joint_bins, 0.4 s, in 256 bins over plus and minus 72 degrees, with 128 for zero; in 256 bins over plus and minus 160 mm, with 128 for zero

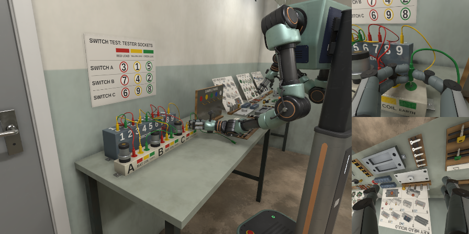R joints -3 11 138 1 -110 -92, 428 -293 223, 42 -15 -89, -6 98 -19, 126, tips 0 -75 146, 12 74 147, -12 74 147. L joints -23 -1 88 54 39 41, 447 353 81, 86 51 -1, 51 -86 -2, 5, tips 0 12 131, 12 -10 131, -12 -10 131. Torso joints 822. Base. Camera -403 1020 420, 80 -54 -28, -56 -83 1

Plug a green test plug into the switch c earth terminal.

128 128 128 128 128 128 255 128 128 128 128 128 128 128 128 128 129 128 126 128 128 129 0 128 128 128 128 128 128 128 128 128 128 128 128 128
